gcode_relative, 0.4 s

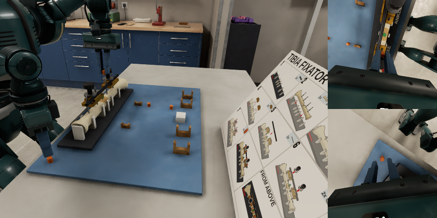R 340 -261 896, 0 0 -100, -71 70 0, 26. L 373 45 997, 0 -11 -99, -100 0 0, 11. Base. Camera 679 -619 1225, -12 87 -47, 99 15 2

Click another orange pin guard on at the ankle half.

T1 G91 G1 X0.3 Y0.7 Z-25.2 A0.0 B0.0 C0.0 S0.1
T2 G91 G1 X0.1 Y0.1 Z-18.8 A0.0 B0.0 C0.0 S0.0
